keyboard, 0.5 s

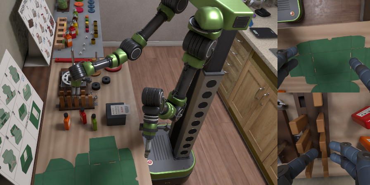R -281 1042 1035, -14 99 -1, 16 1 -99, 20, tips 0 -19 145, 12 18 147, -12 18 147. L 115 907 617, 0 100 0, -2 0 -100, 90, tips 0 54 145, 12 -53 147, -12 -53 147. Base. Camera 1170, 6 69 72, 100 -9 0

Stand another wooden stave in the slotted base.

R> f18 w1 x1 L> x1
